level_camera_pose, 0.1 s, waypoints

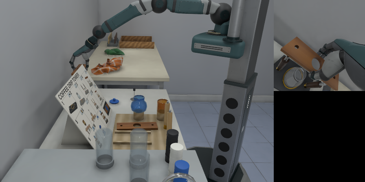R -319 398 1333, -1 100 0, -100 -1 1, 53, tips 15 14 124, 24 82 125, 6 82 125. Base. Camera 600, 1 37 93, 100 -2 0
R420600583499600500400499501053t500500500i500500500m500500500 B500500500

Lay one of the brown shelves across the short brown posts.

R422601583499600500400499501038t502520497i499491499m500489498
